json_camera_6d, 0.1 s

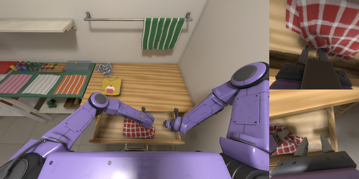R 255 259 706, 0 31 95, 100 0 0, 44. L 83 272 806, 0 34 94, -100 0 0, 37. Base. Head 0 54. Camera 1546, 0 -58 -81
{"right": {"position": [0.255, 0.259, 0.706], "rotation": [0.002, -0.951, 0.310, 1.000, 0.003, 0.003], "gripper": 0.044}, "left": {"position": [0.083, 0.272, 0.806], "rotation": [-0.001, 0.942, -0.337, -1.000, -0.001, 0.001], "gripper": 0.037}, "base": [0.000, 0.000, 0.000], "head": [0.001, 0.951]}

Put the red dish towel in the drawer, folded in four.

{"right": {"position": [0.255, 0.260, 0.706], "rotation": [0.002, -0.951, 0.310, 1.000, 0.003, 0.003], "gripper": 0.044}, "left": {"position": [0.080, 0.265, 0.794], "rotation": [-0.001, 0.893, -0.449, -1.000, -0.001, 0.001], "gripper": 0.042}, "base": [0.000, 0.000, 0.000], "head": [0.003, 0.950]}
